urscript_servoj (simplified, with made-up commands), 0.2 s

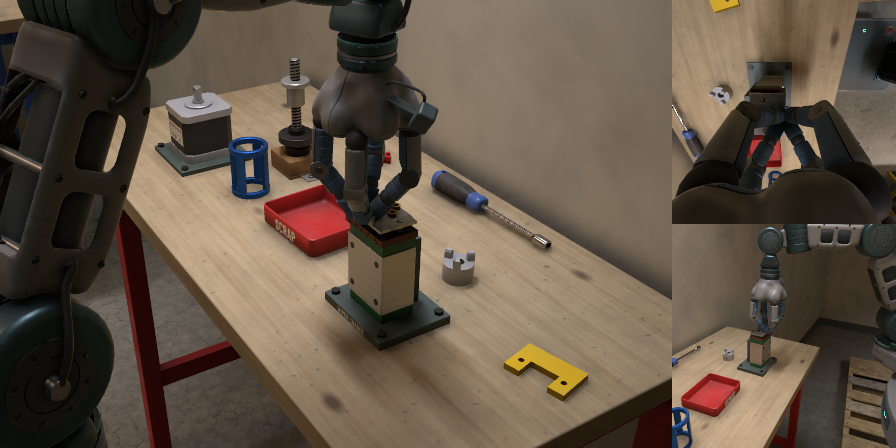R joints 45 -64 21 81 0 78 -116, 570 24 974, 0 0 -100, -72 70 0, 3, tips 0 -11 156, 12 0 156, 0 11 157, -11 0 156. Torso joints 519. Camera 147 -634 1396, 44 75 -50, 86 -51 -1
servoj([0.7769, -1.1189, 0.3748, 1.4115, -0.0087, 1.3574, -2.0198])
rq_move(251)
set_thumb([0.000, -0.011, 0.156])
set_index([0.012, 0.000, 0.156])
set_middle([0.000, 0.011, 0.157])
set_ring([-0.011, 0.000, 0.156])
set_torso([0.519])

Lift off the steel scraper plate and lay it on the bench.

servoj([0.7639, -1.1035, 0.3625, 1.3878, -0.0098, 1.3928, -2.0205])
rq_move(255)
set_thumb([0.000, 0.007, 0.145])
set_index([-0.014, 0.000, 0.139])
set_middle([0.000, -0.016, 0.139])
set_ring([0.013, 0.000, 0.139])
